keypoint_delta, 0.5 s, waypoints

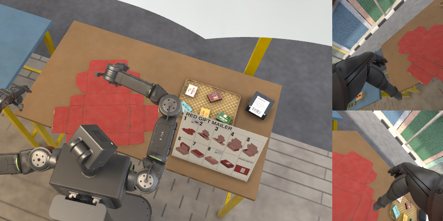R -170 1391 889, 0 100 0, 20 0 98, 81, tips 13 -10 103, 18 89 104, 3 89 105, -11 90 102, -24 88 86. L -592 1385 745, 0 100 0, -21 0 -98, 81, tips 13 10 103, 18 -89 104, 3 -90 105, -11 -90 102, -24 -88 86. Base. Camera 2533, 4 89 45, 100 -4 0

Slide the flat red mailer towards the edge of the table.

R500500499500501501500500501 L500500499501499501500499501 B489607479
